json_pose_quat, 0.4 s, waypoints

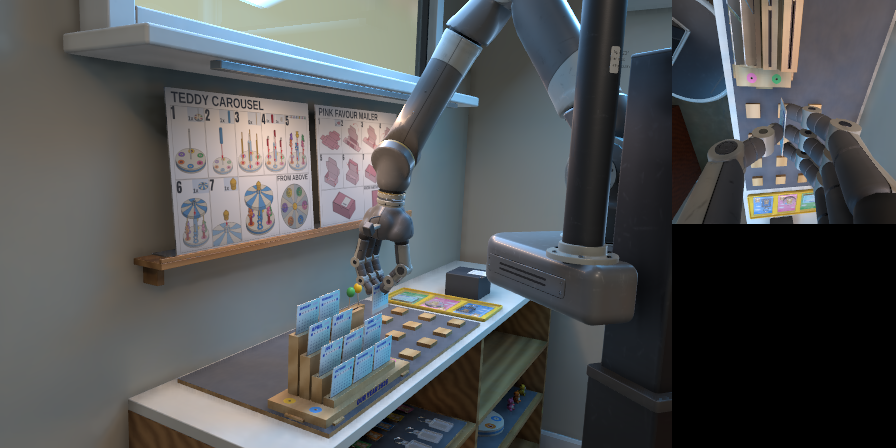R 453 233 174, 12 4 -99, 77 63 11, 0, tips 0 -12 176, 30 9 178, 0 9 177, -30 7 178. Base. Camera -671 697 478, 94 -30 -14, -30 -95 3
{"arm": {"position": [0.453, 0.233, 0.174], "rotation": [0.045, 0.430, 0.901, 0.041], "gripper": 0.000, "thumb": [0.000, -0.012, 0.176], "index": [0.030, 0.009, 0.178], "middle": [0.000, 0.009, 0.177], "ring": [-0.030, 0.007, 0.178]}, "base": [0.000, 0.000, 0.000]}

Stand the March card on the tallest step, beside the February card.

{"arm": {"position": [0.406, 0.303, 0.212], "rotation": [0.048, 0.433, 0.900, 0.023], "thumb": [0.000, -0.006, 0.173], "index": [0.030, 0.005, 0.176], "middle": [0.000, 0.006, 0.176], "ring": [-0.030, 0.003, 0.177]}}
